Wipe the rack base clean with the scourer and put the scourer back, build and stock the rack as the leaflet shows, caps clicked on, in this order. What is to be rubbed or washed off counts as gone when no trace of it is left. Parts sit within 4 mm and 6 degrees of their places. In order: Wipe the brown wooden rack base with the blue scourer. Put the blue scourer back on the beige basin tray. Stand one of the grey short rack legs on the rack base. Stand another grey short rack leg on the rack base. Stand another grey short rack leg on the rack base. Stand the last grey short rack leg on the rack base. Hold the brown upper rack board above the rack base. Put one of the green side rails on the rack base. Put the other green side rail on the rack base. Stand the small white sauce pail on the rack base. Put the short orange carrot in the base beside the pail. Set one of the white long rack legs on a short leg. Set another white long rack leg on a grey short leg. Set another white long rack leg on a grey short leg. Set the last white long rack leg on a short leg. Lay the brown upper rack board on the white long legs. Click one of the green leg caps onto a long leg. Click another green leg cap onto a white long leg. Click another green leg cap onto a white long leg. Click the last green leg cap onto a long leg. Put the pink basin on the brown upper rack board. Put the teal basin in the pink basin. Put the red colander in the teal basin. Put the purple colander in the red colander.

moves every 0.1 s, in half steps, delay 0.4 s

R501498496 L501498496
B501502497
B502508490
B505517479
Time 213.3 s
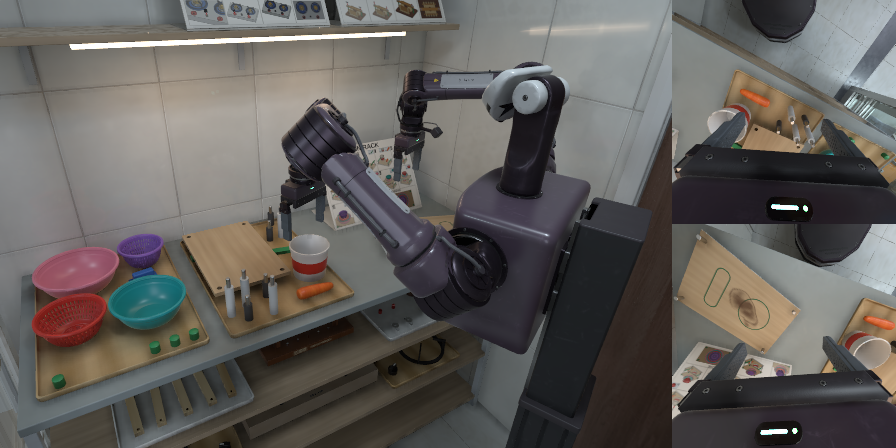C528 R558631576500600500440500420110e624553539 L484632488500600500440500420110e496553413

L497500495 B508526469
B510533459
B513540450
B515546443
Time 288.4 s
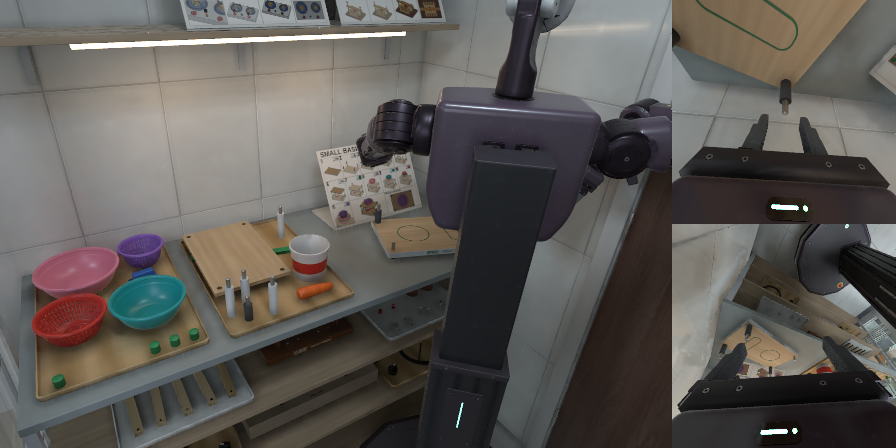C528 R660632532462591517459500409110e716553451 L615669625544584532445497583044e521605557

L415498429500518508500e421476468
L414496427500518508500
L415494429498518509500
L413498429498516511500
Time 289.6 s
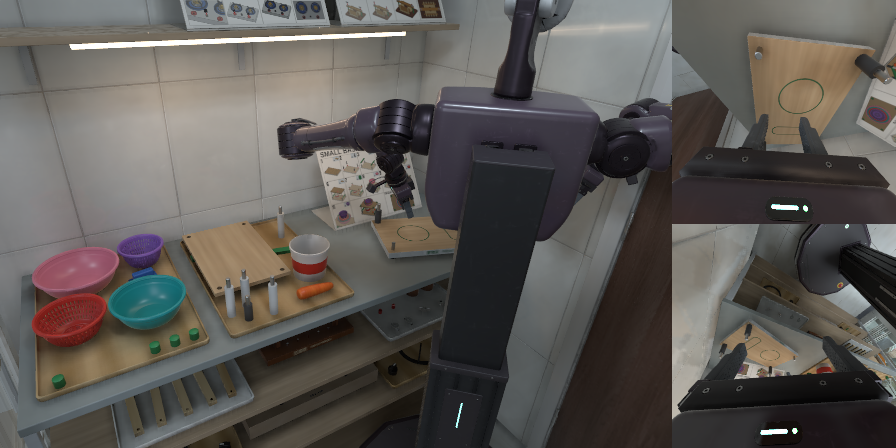C528 R660632531462591517459500409110e716553452 L560667579536592516482490598044e471586528

L415496431500516510500
L417498430498518509500
L415496431498518509500e496420437
L415496431500516508500e505424438
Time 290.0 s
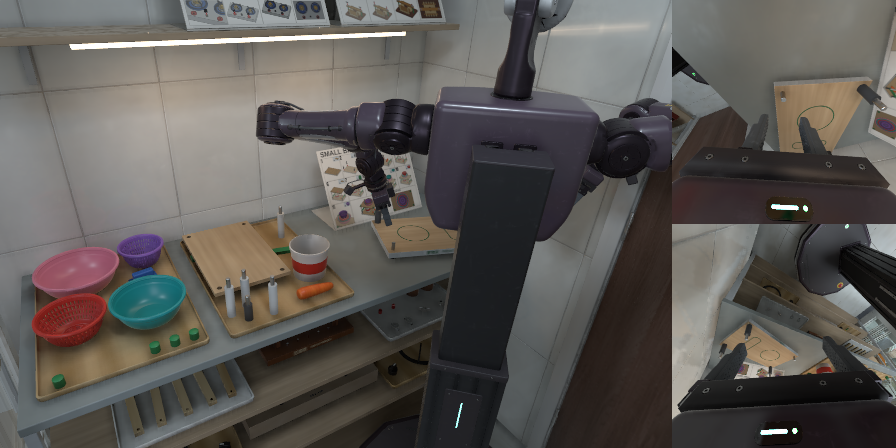C528 R660632531462591517459500409110e716553452 L541666564531594512495489599044e463569513

L415496431500516508500
L417496428500516508500
L415496431500516508500
L416496433500516508500
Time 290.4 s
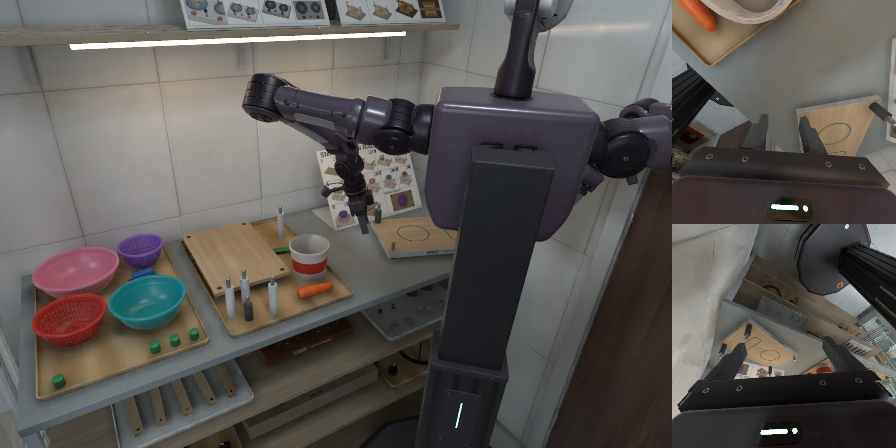C528 R660632531462591517459500409110e716553452 L522666548526596508509490599044e462551499

L415496431500518510500
L415496431500518510500
L415496431500516508500e527462474
L415496429500516508500e523468476
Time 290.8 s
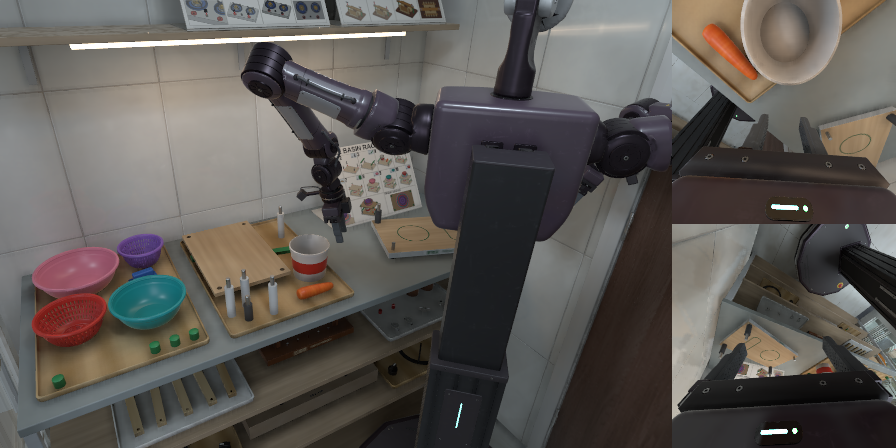C528 R660632531462591517459500409110e716553452 L504665533521598505522491597044e468535489

L415496431500516508500e521472485
L415496431500516508500e517478492
L418498434500516508500e513486495
L423500437500516508500
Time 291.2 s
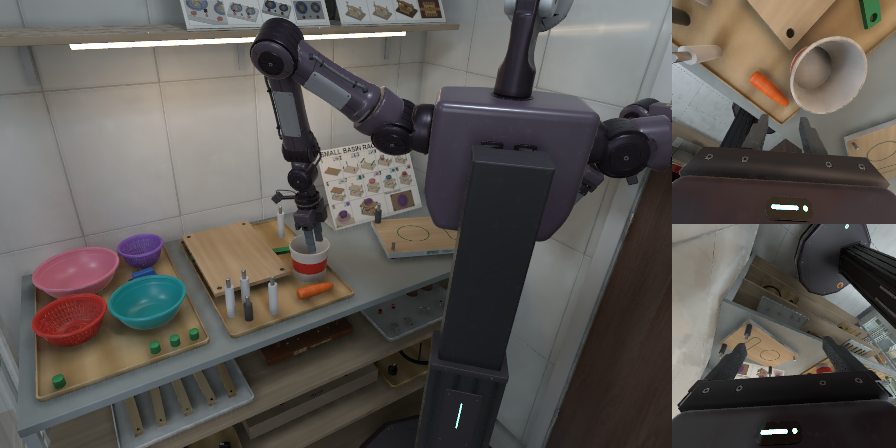C528 R660632531462591517459500409110e716553452 L485664518514599503535493593044e474526483

L437502446500512508500
L447504456499510506500
L455510461499510506500
L455520461499510506500
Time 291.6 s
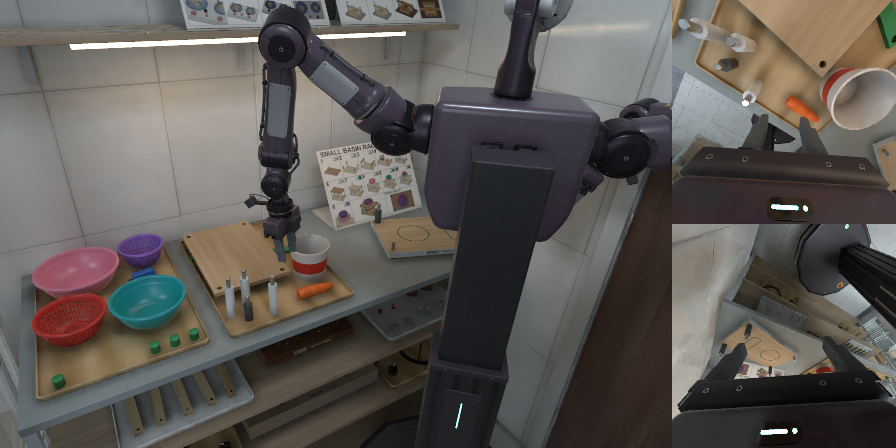C528 R660632531462591517459500409110e716553452 L467664503508600501547495588044e477523482

L455540463501508504500
L455560465501508504500
L465562471501506504500
L475552479501504504500
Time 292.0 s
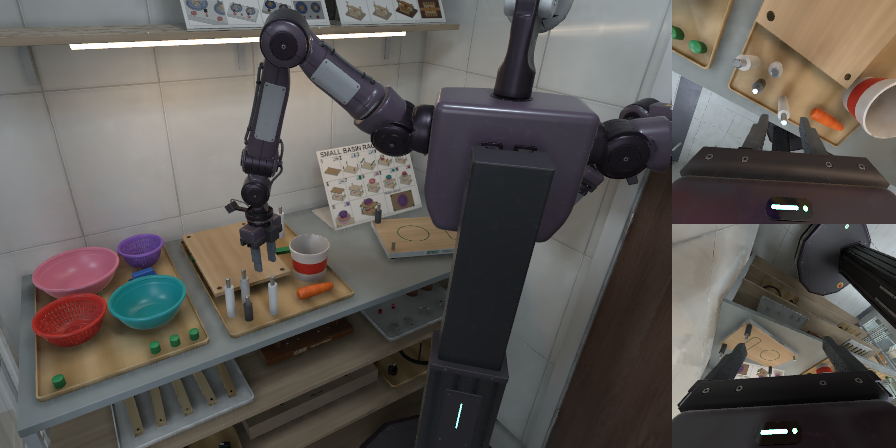C528 R660631531462591517459500409110e716553452 L455666493503600500554498584044e475525483

L487528488
hold
hold
L502498498
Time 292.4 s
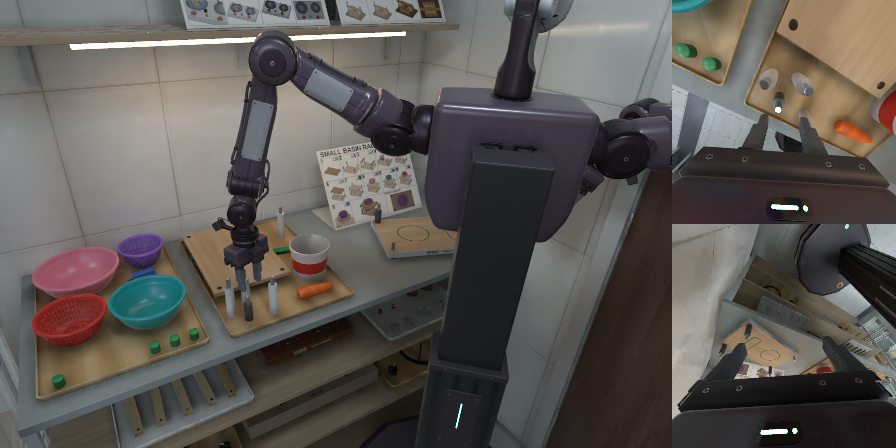C528 R660631531462591517459500409110e716553452 L446678487501600501559499581044e467537486

L502504498
L502526498498502500500
L504548499e482542510
L502558500
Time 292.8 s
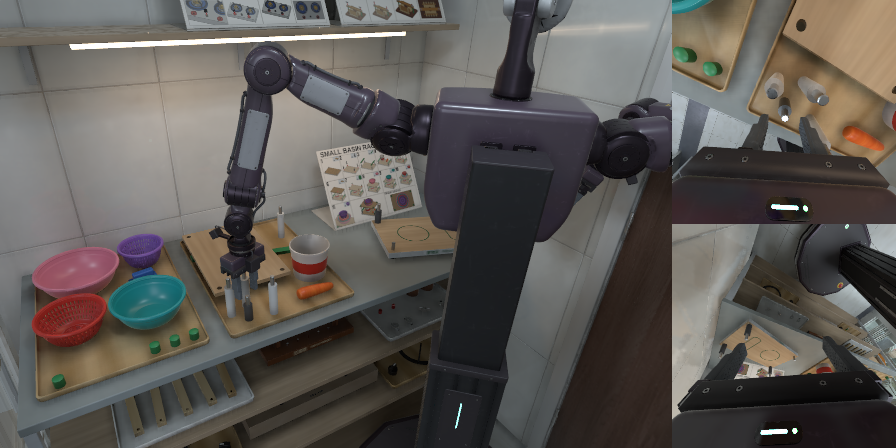C528 R660632531462591517459500409110e716553452 L446680486500600501559499581044e467538486

L500558500
L502546498
L502532498500500502460
L502518498500500502460e495520526
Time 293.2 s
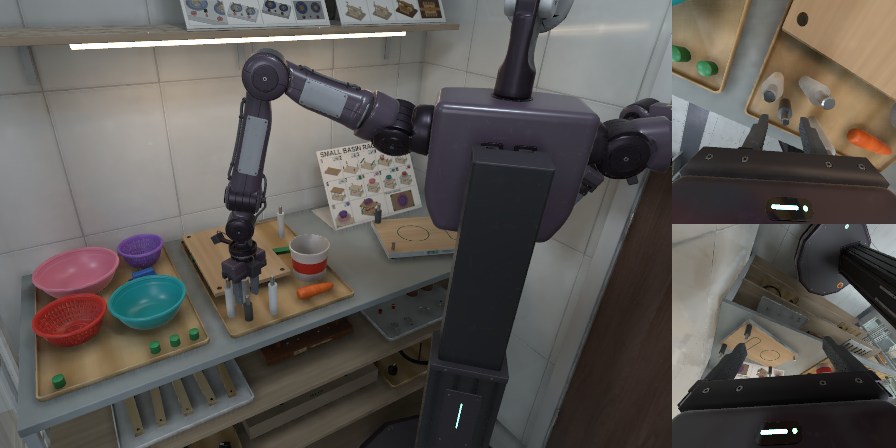C528 R660631531462591517459500409110e716553452 L446687486500600500560500580044e464546488

L502506498500500500460e498510521
Le500502508
L500498498500500500460
hold
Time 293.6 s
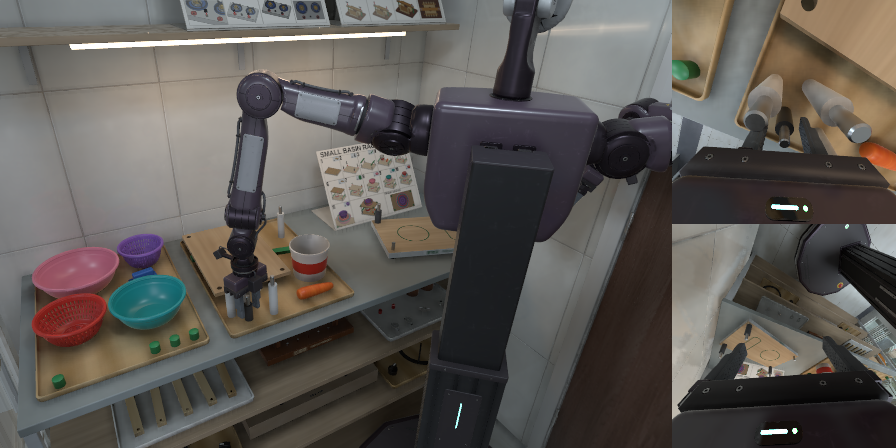C528 R660631531462591517459500409110e716553452 L446697486500600500560500580044e461554494

hold
hold
hold
hold
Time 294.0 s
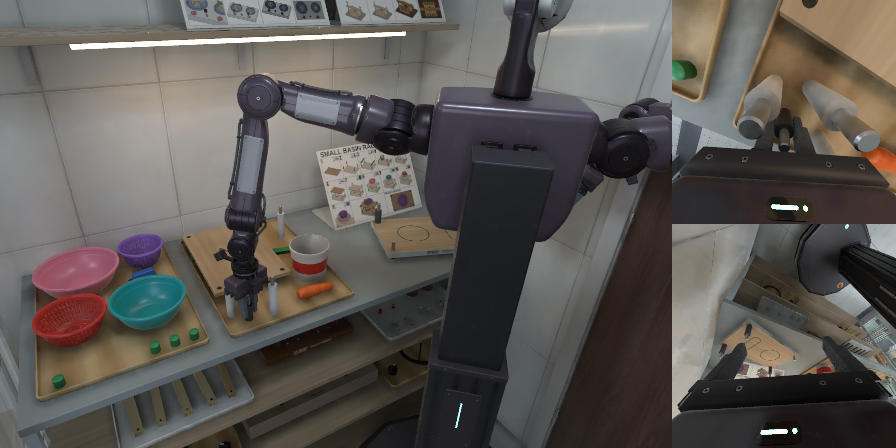C528 R660631531462591517459500409110e716553452 L446697486500600499560500580023e461554495

L502500498
L503500497
hold
L503500497
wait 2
L503468497
L506434501500498500500
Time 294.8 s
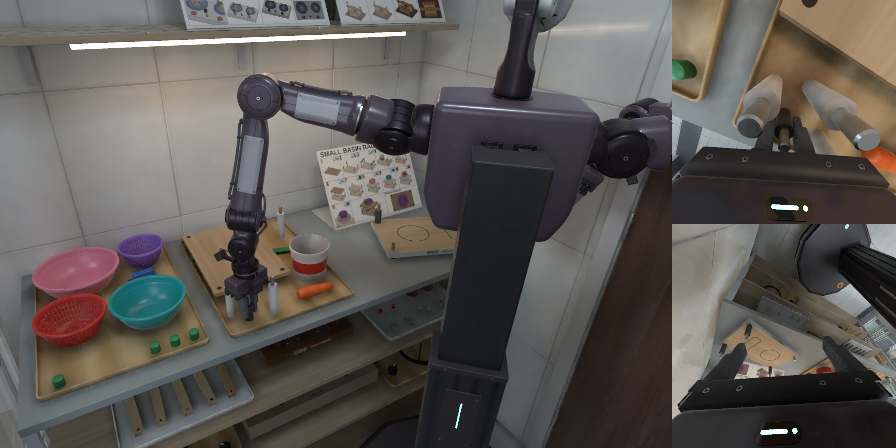C528 R660631531462591517459500409110e716553452 L446697486500600500560500580023e461554495

L514410507500494500500
L526402517500490500500
L533398521500488500500
L536402525502486500500
L534418523502486500500e552430474
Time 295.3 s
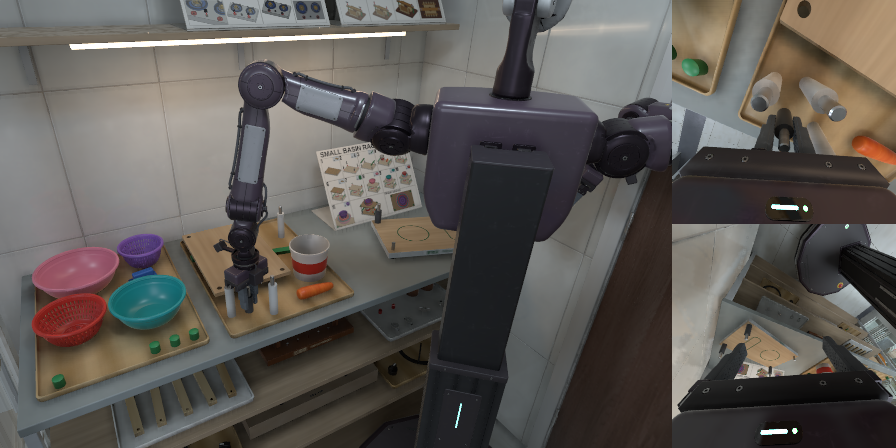C528 R660631531462591517459500409110e716553452 L448685487500600499558501581023e465541489

L532438524500486498500e545448480
L537460529500482498500e530468487
L546482533500480500500
L554494539500478500500
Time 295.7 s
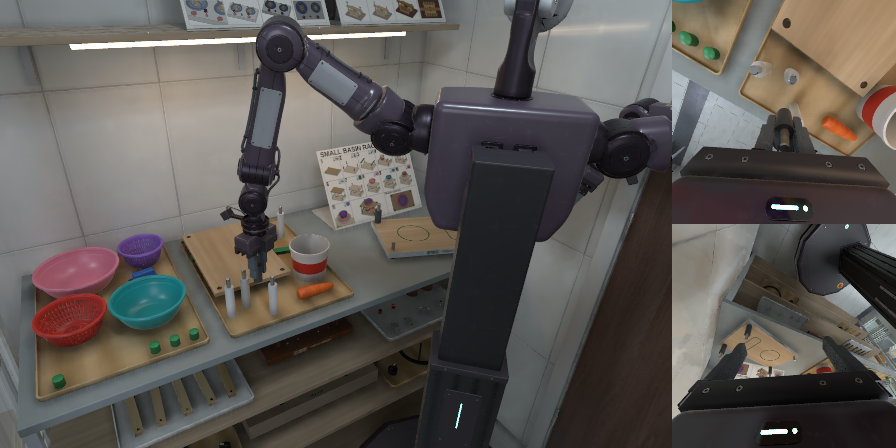C528 R661632531462591517459500409110e716553452 L455665492499600500550501587023e476522484

L561500546500474500500
L571502554502470500500
L581506560502466498500
L586508563500464498500
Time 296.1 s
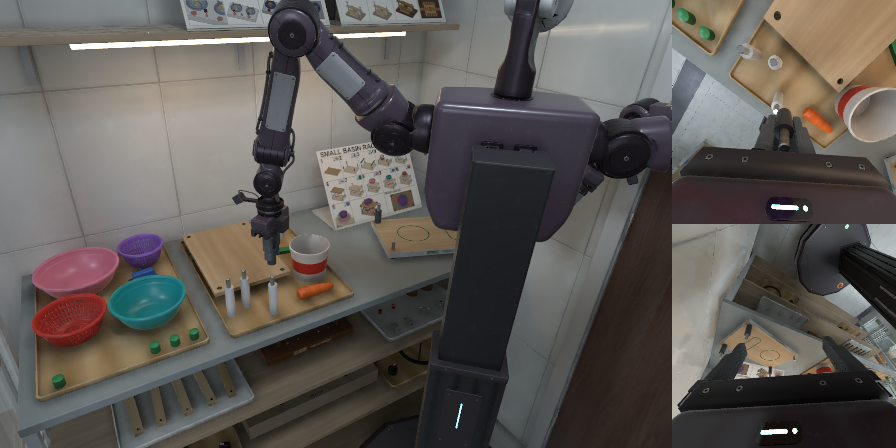C528 R660631531462591517459500409110e716553452 L465659500499600499536501593023e481518482

L586508565500464500500
L584508565500464500500
L586510563500464500500
L586510563500464500500
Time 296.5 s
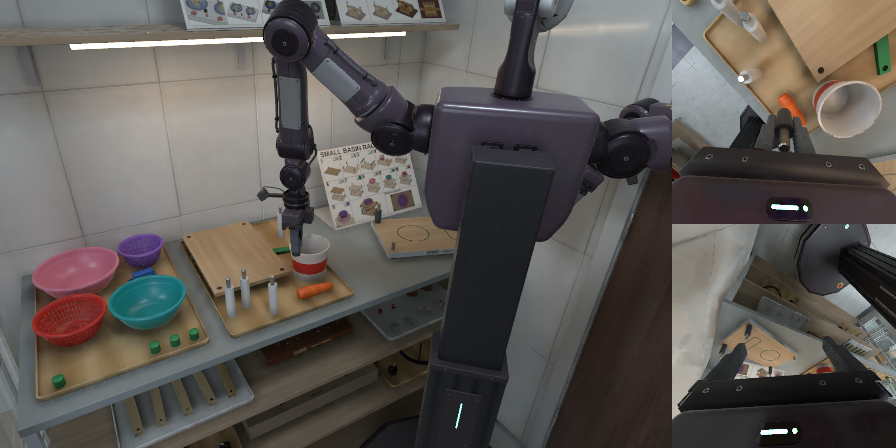C528 R661632531462591517459500409110e716553452 L482660514500600499512501599023e477522484

L584510564500464500500
L586514563500464500500
L586516563502464500500
L584518564502462500500
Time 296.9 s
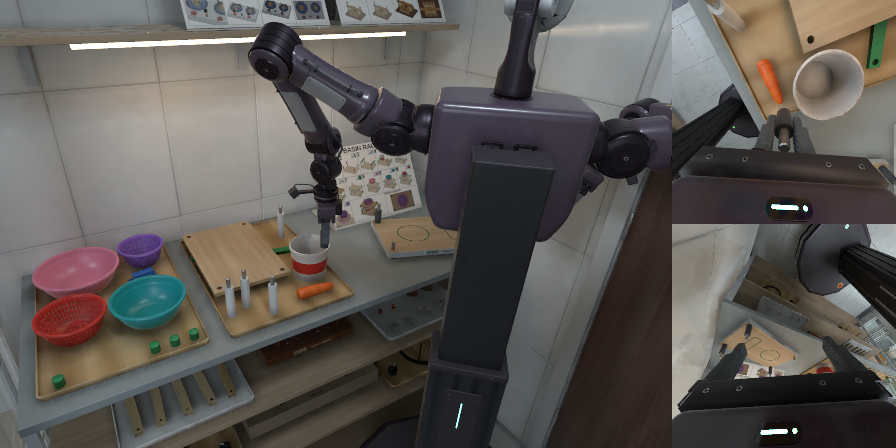C528 R660632531462591517459500409110e716553452 L501662529500600499485501599023e468535494

L584522564500464500500
L583522562500464500500
L585522561500464500500e555628582
L585524561500464500500e567584590
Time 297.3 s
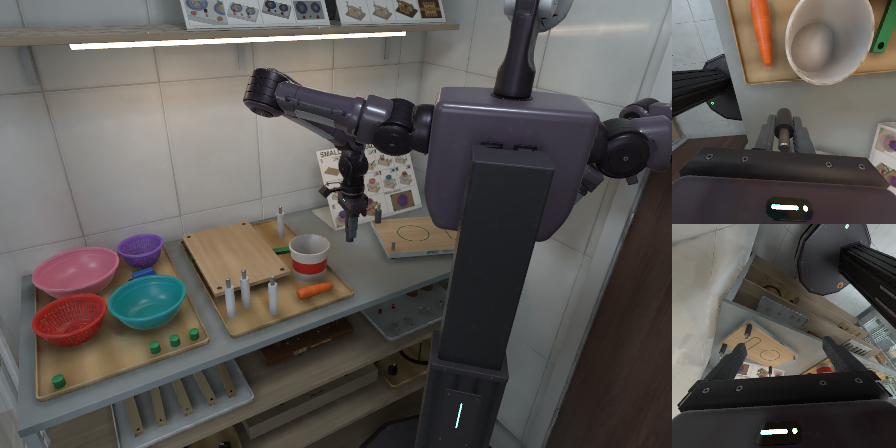C528 R660632531462591517459500409110e716553452 L519666543501600500458500591023e462563510

L586522563500466502500e572548595
L580522558500468500500e572522586
L570522550502470500500e567510571
L546530533502480500500e547504547
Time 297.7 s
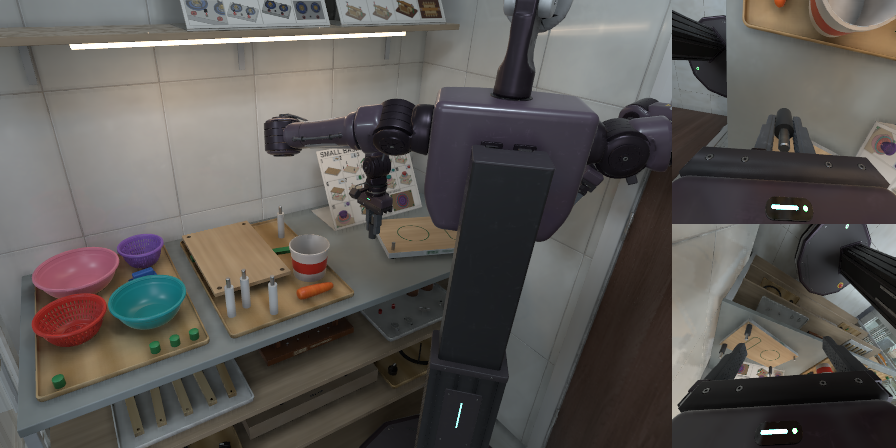C528 R660631531462591517459500409110e716553452 L538672558501600499435501576023e472589528

L519536514502492500500e526502523
L502524502e510500508
hold
L497500497
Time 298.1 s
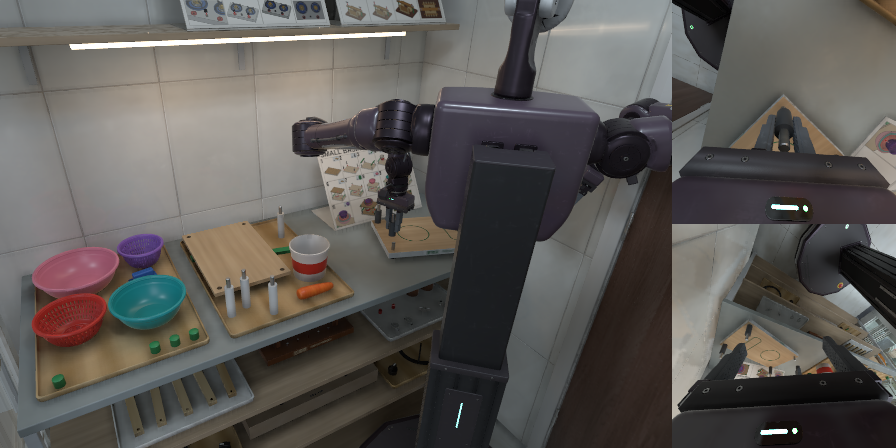C528 R661632532462591517459500409110e716553451 L553678570500600500421500561023e486592544

hold
L500500500
L500504500500498500500
L500508498
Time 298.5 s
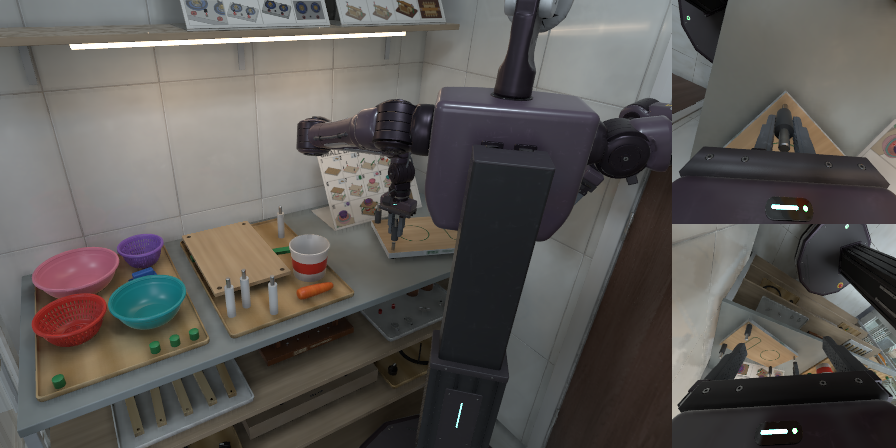C528 R660632531462591517459500409110e716553451 L553681570500600500420500560023e487592545

R499498496 L500510498e508498507
L498510500e506496507
L498508500e505498505
L498508498e505500503
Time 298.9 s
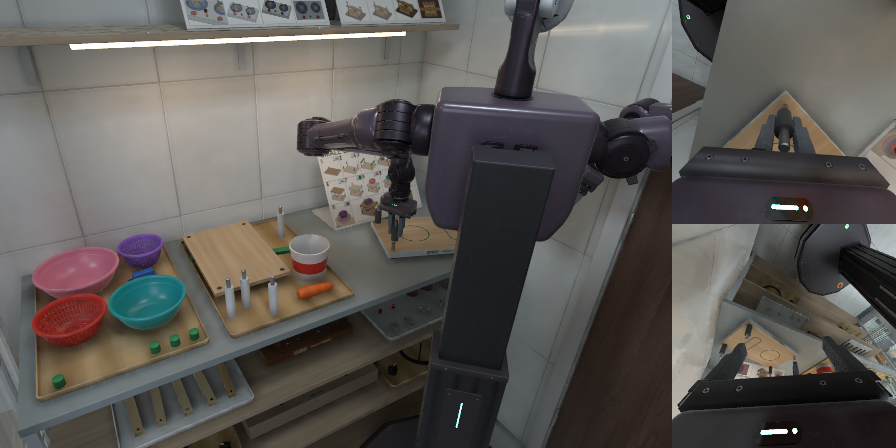C528 R661632532462591517459500409110e716553452 L553682570500600500420500560023e487593545

L500510498e507500505
L500510498
L500510498
L500510498
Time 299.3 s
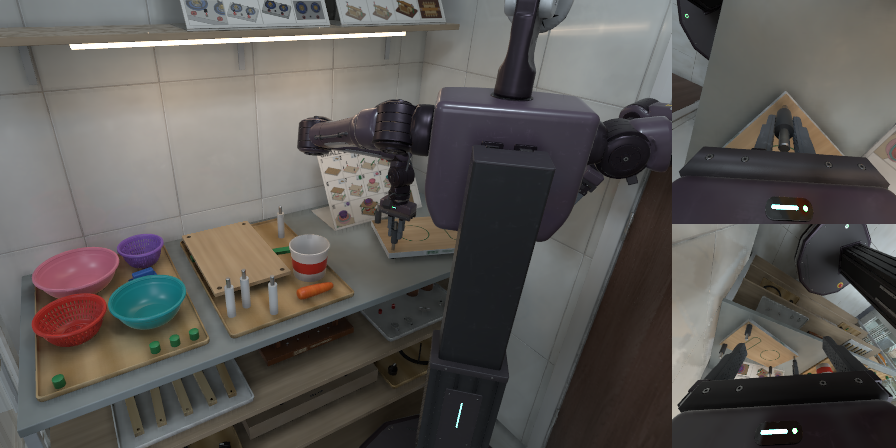C528 R661632532462591517459500409110e716553452 L553684570500600500420500560023e488592546

L500510498
L500510498
L500510498
L500510498
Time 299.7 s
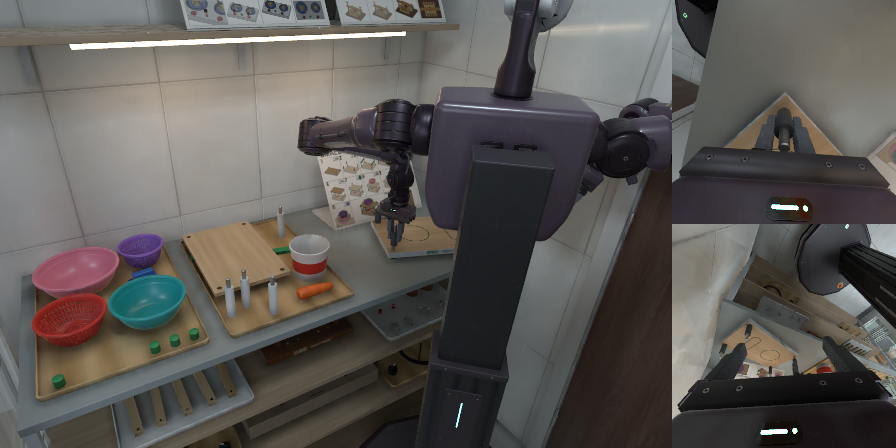C528 R660632532462591517459500409110e716553452 L553687570500600500420500560023e488593546

L500510498
L502510498
L502510498
L500508498
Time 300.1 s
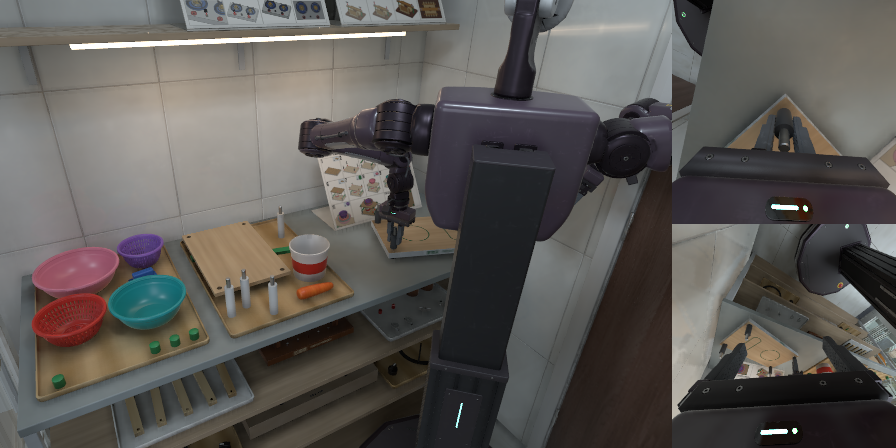C528 R660632532462591517459500409110e716553452 L553689570500600500420500560023e488594546

L500506498
hold
hold
hold
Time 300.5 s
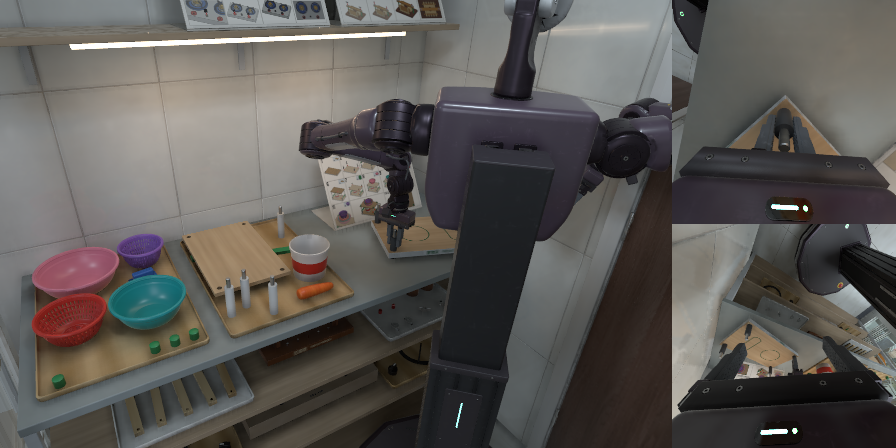C528 R660631531462591517459500409110e716553452 L553691570500600500420500560023e489594546

L500506498500500500521
L500504498
hold
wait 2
L499494496
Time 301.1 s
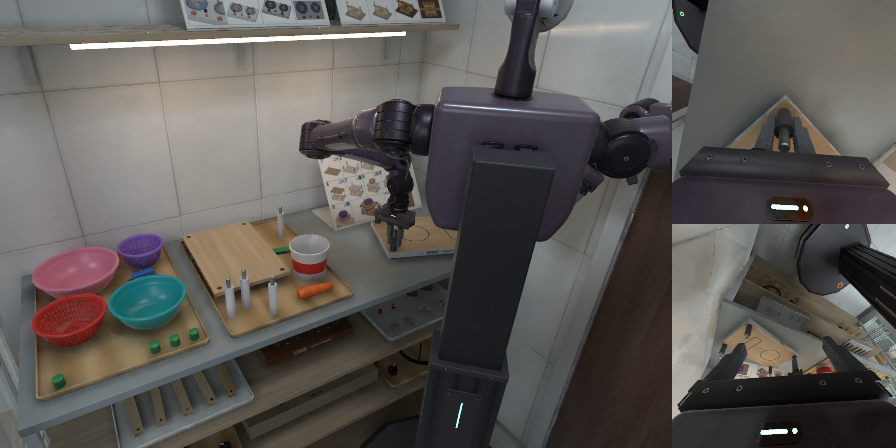C528 R660632531462591517459500409110e716553452 L553691570500600500420500560023e489595546

L499474496
L498452498
L498432500e492462510
L498422500e495448515
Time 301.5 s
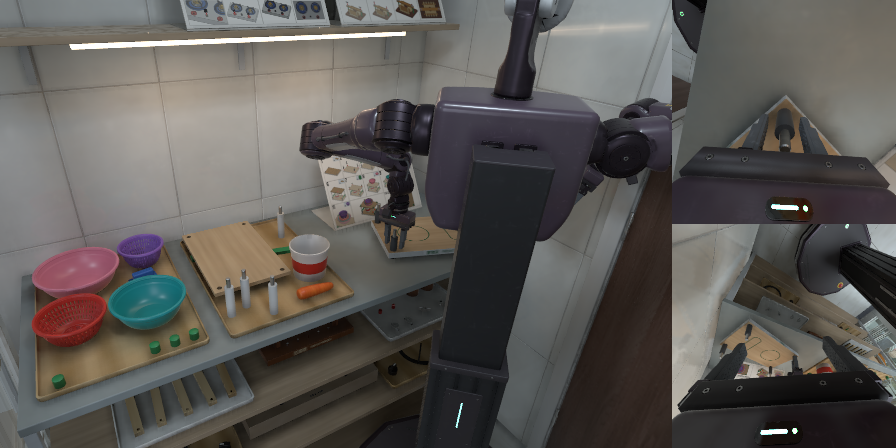C528 R661632532462591517459500409110e716553452 L553692570500600500420500560044e489595546

L498430498e497450513
L499448496e498458511
L500472498
hold
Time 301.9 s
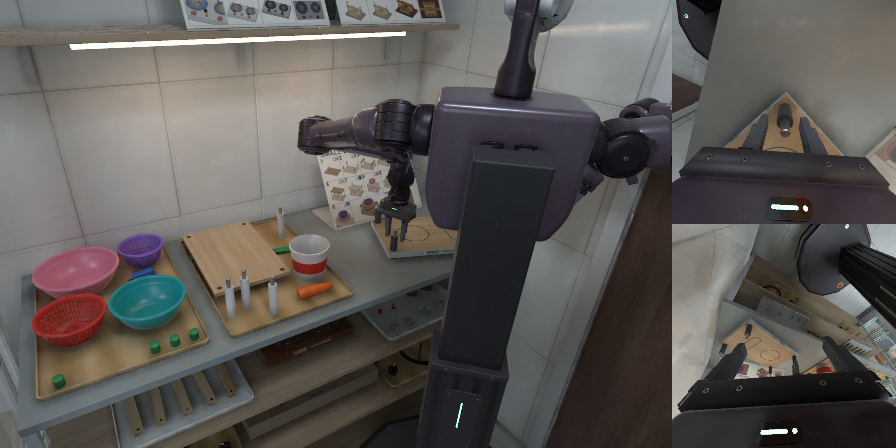C528 R660632531462591517459500409110e716553452 L553680570500600501420500560044e487587547

hold
hold
hold
hold
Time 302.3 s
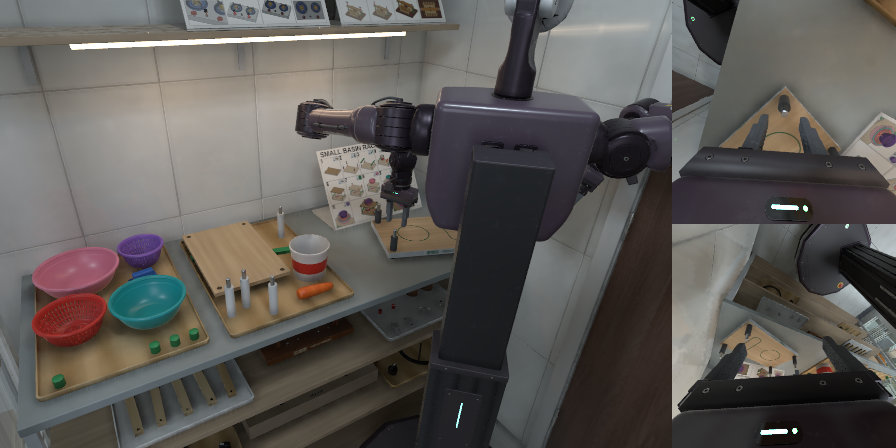C528 R661632531462591517459500409110e716553452 L553671570500600500420500560044e486581548

L497500497
hold
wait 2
B497500505
B487500518
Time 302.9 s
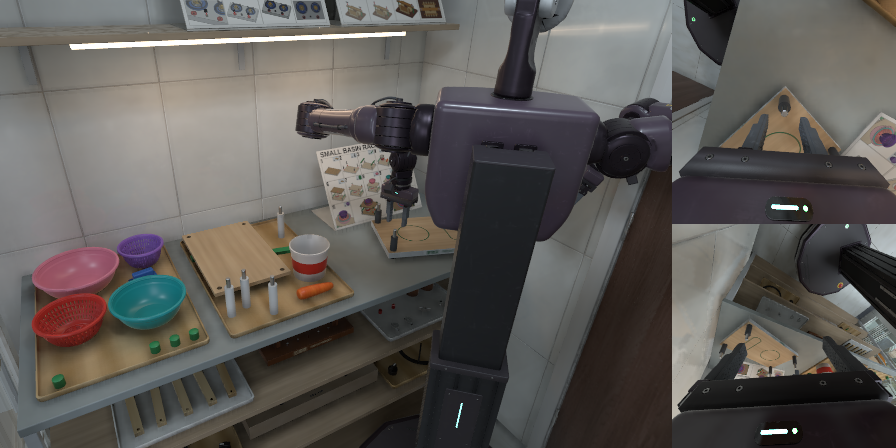C528 R661632532462591517459500409110e716553452 L553671570500600500420500560044e486582548

B474499536
L494496491 B463498550
B457497558
B458497557
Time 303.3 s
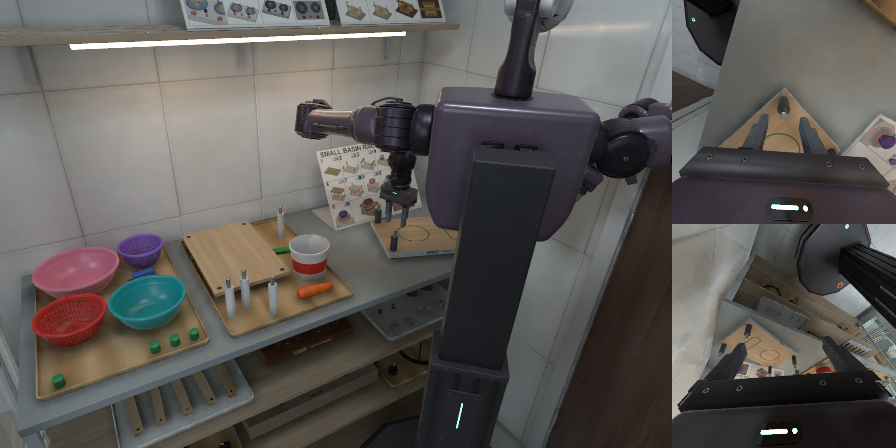C528 R659632532461591516461500408110e716553452 L551672568500600500418500558044e484582544

B464498550
B475499535
B488499517
hold
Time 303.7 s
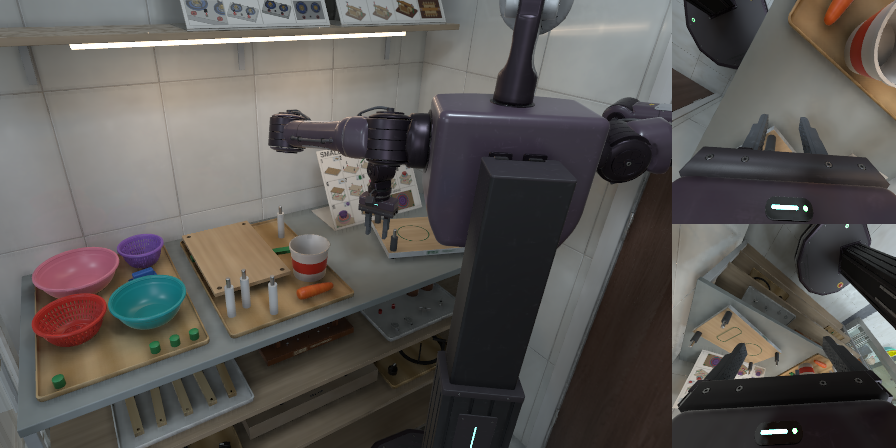C528 R642631524459591510477501403110e713553457 L530671542500600501410500544044e469581508

hold
hold
hold
hold
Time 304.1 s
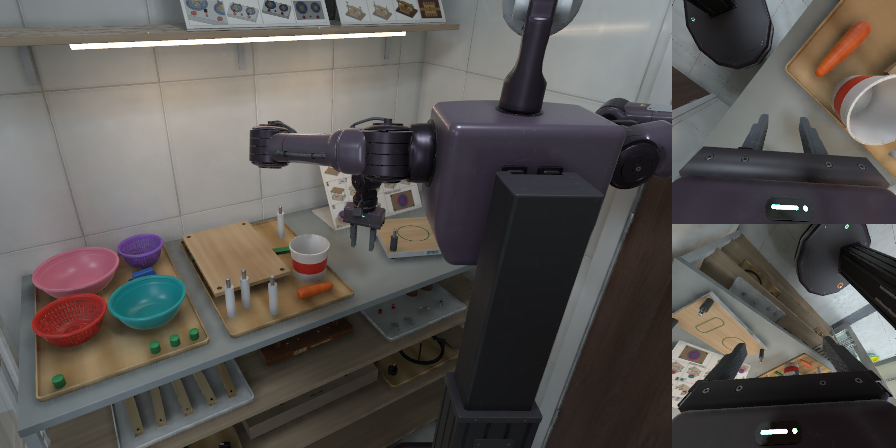C528 R638631521459591507484500401110e712553459 L524671532500600500407500537044e465582494

hold
hold
hold
hold
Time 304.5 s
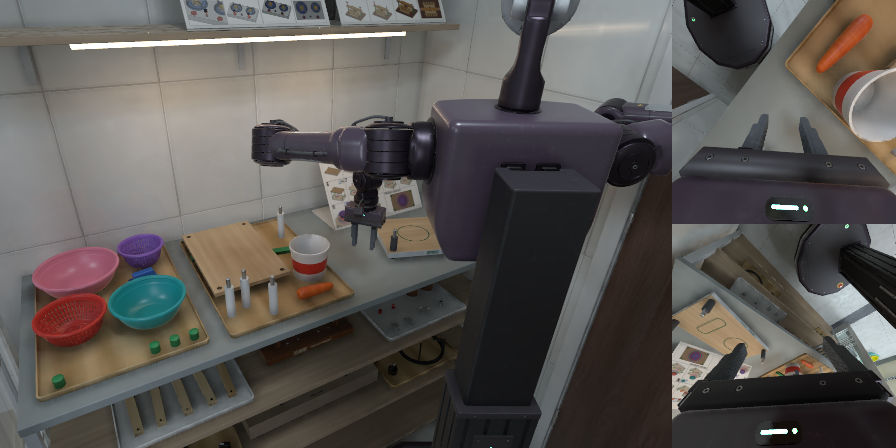C528 R638632522458591507484500401110e712553459 L524671532500600500407500538044e465581494

L473496481500506500500e483484479
L443492463500512500500e465470452
L424492451500518500500
L412492444500520500500
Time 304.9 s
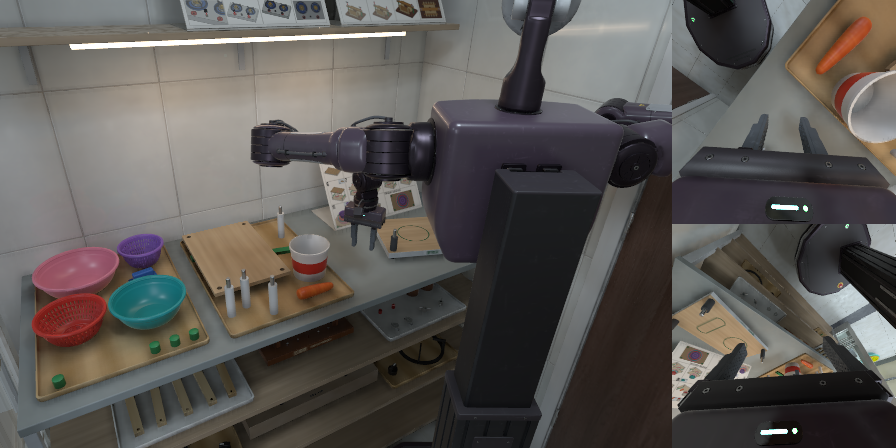C528 R638632522458591507484500401110e712553459 L524671533500600500407500538044e465582494

L407492443500522500500
L410494444500522500500
L410496444500522500500
L410500444500522500500
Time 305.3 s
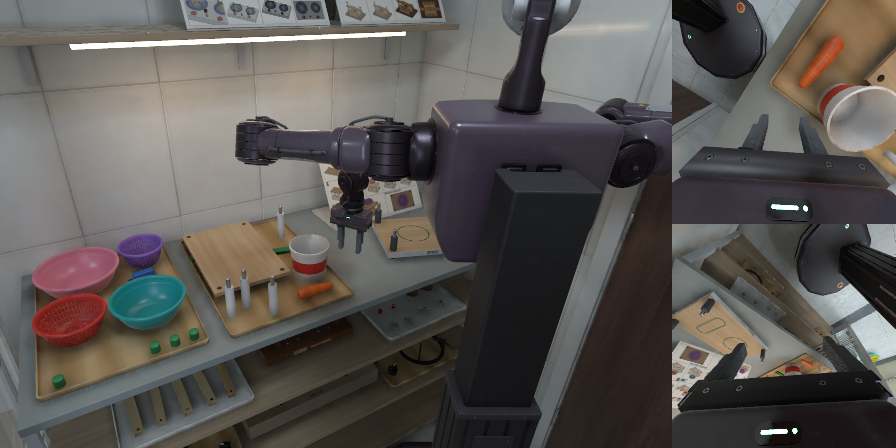C528 R638631522458591507484500401110e712553459 L509670523500600500413500549044e456576478

L410502444500520500500
L410504444500520500500
L409506442500522500500
L412506446500522500500
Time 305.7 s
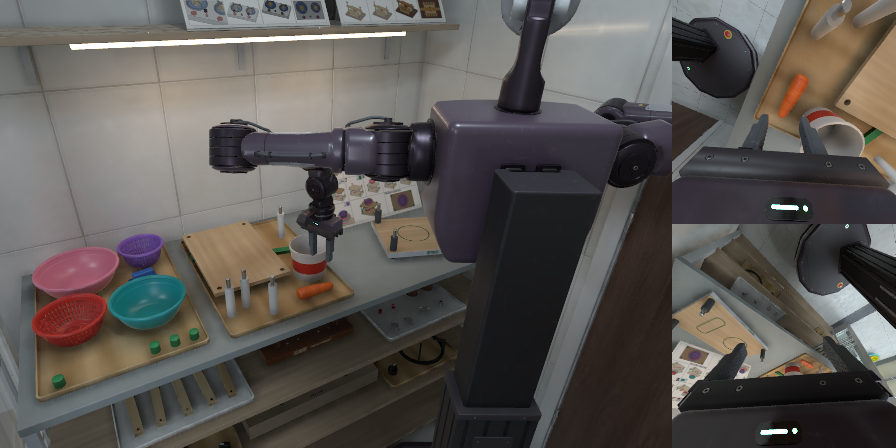C528 R638631522458591507484500401110e712553459 L489669511500600500422500563044e451570454

L427506455500518500500
L447504465500514502500
L471502480
hold
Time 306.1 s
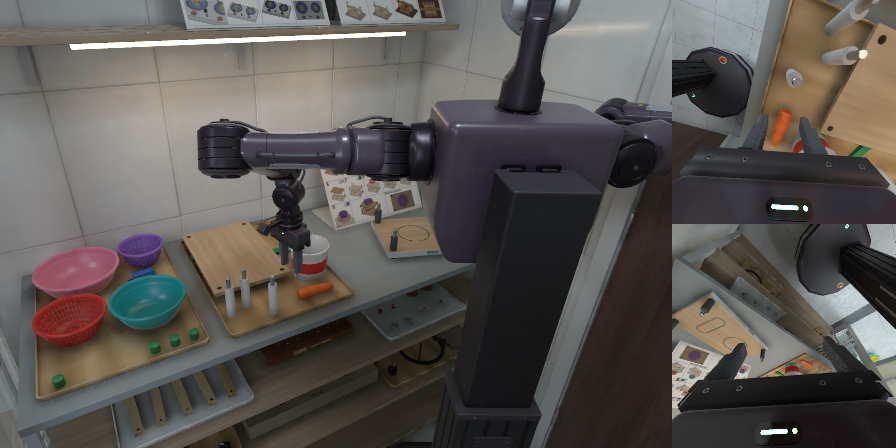C528 R638631522459591507484500401110e712553459 L469670498500600500433500574044e453564436

hold
hold
hold
hold
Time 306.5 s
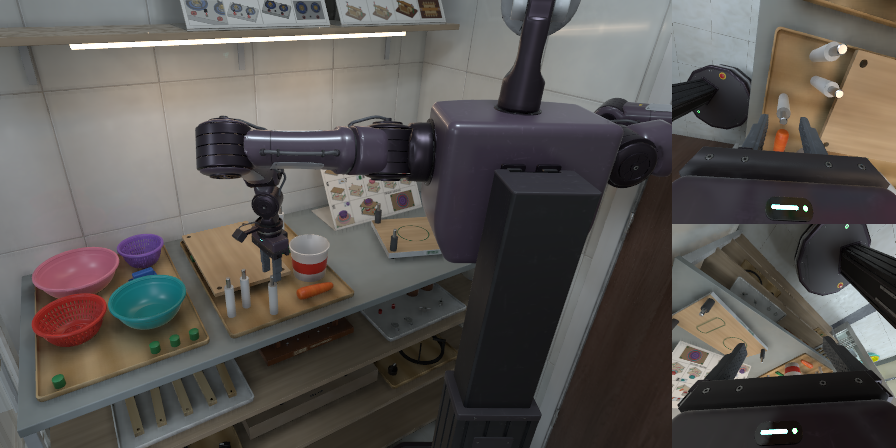C528 R638631522459591507484500401110e712553459 L461671494500600500438500578044e454562431

L503520497
L503544497500500498500
L502552498
L500548500500500500500
L502540498
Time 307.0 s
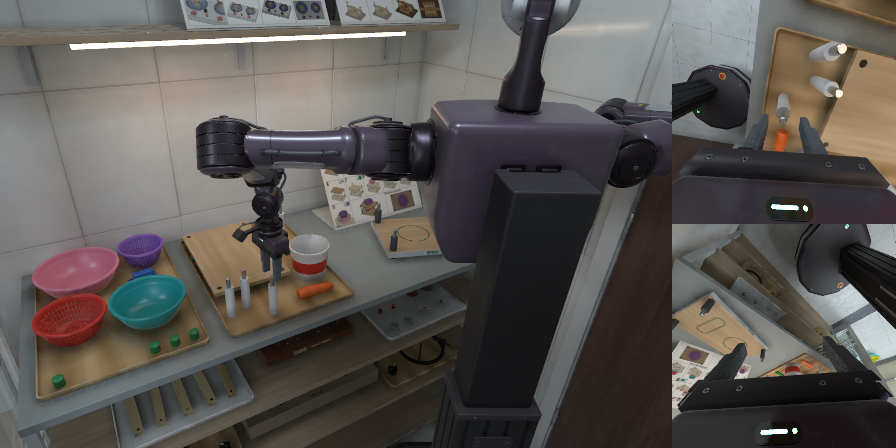C528 R638631522459591507484500401110e712553459 L462672494500600500438499578044e454562432

L502528498500500502460
L502514498500500500460
L502504498500500500460
L502500498
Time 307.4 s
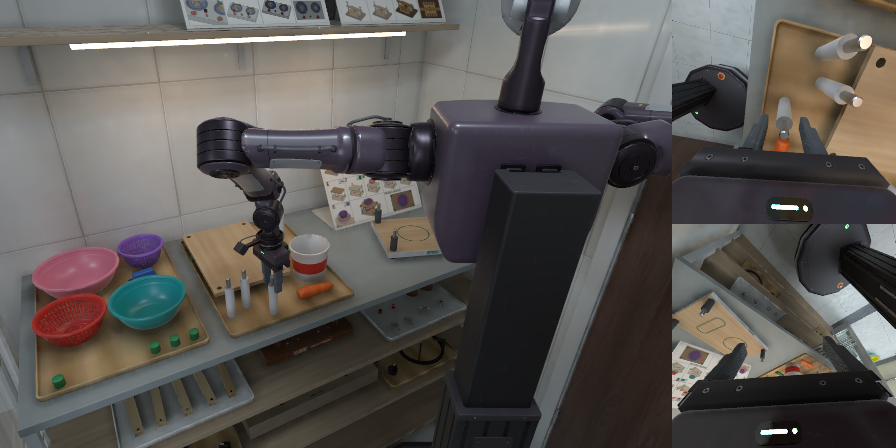C528 R638631522459591507484500401110e712553459 L462683494501600499438501578044e452565439

hold
L502498498500500500468
hold
hold
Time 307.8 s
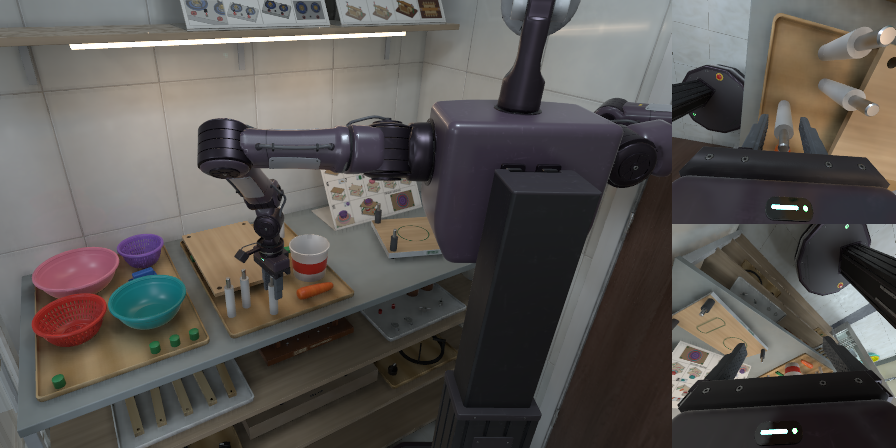C528 R638631522459591507484500401110e712553459 L462686494500600500438500578039e452565440

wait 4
L502478502e501502487
L504460507e504500479
L509468531
L516484554
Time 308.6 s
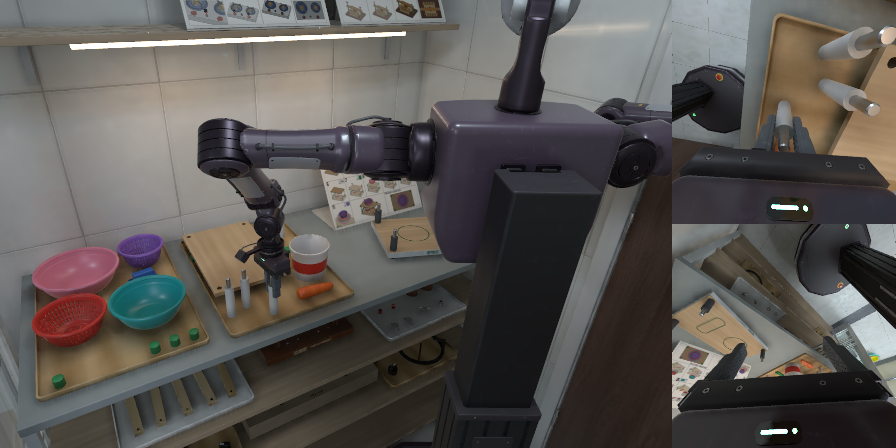C528 R638631522459591507484500401110e712553459 L462686494500600499438501578023e452565440

L522492579
L522494591
L523496585
L519500568
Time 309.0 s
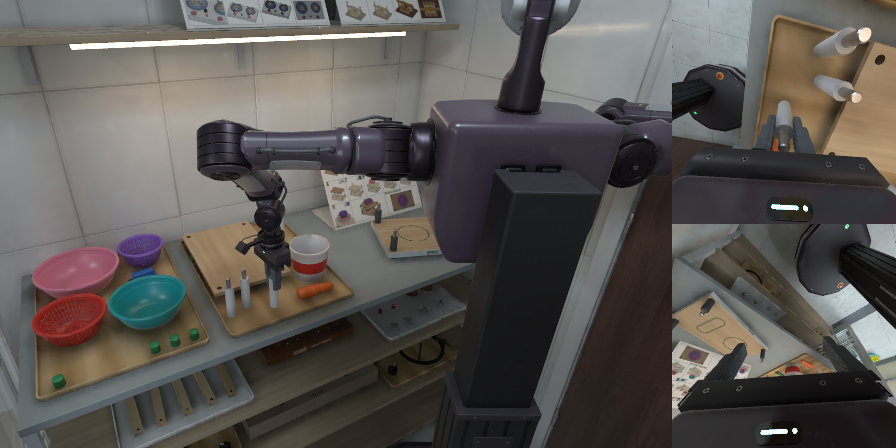C528 R638631521459591507484500401110e712553459 L463680498500600500438500578023e452567442

L513514540
L505528515
L500520502
L500506498
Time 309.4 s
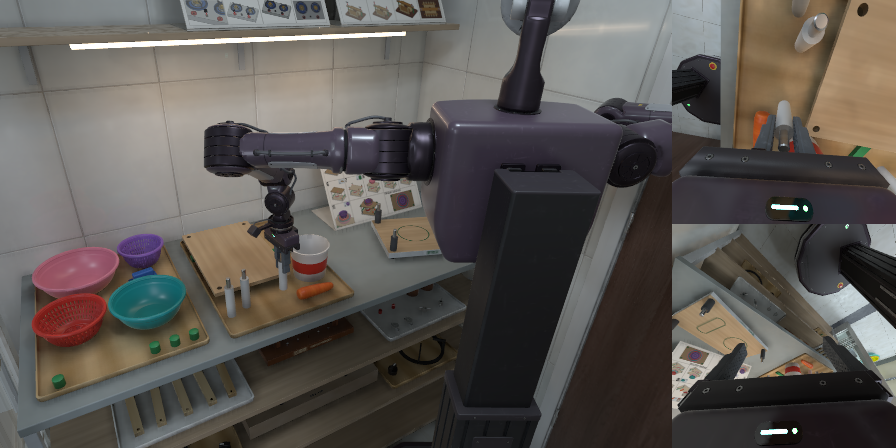C528 R638632522459591507484500401110e712553459 L468680517500600499438501578023e451572458

hold
hold
hold
hold
